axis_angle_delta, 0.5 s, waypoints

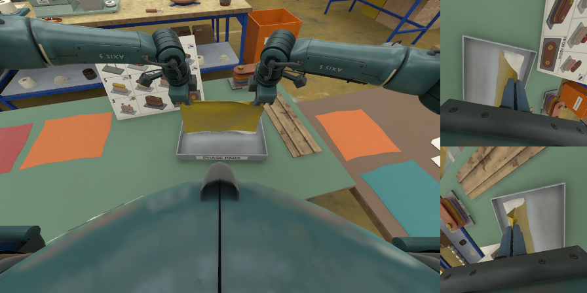R 548 -128 1044, 33 -1 -94, -94 1 -33, 2. L 550 110 1045, 33 -1 -94, 94 -1 33, 2. Base. Head 0 55. Camera 101 0 1419, 57 0 -82, 0 -100 0

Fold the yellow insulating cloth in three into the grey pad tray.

right position: 3.2 -0.1 -2.3; rotation: -0.03 -1.00 0.05 1.3; gripper: 0.3
left position: 3.2 0.0 -2.3; rotation: -0.05 -0.99 0.09 1.1; gripper: 0.3
base: 0.0 0.0 0.0
head: 0.1 0.0
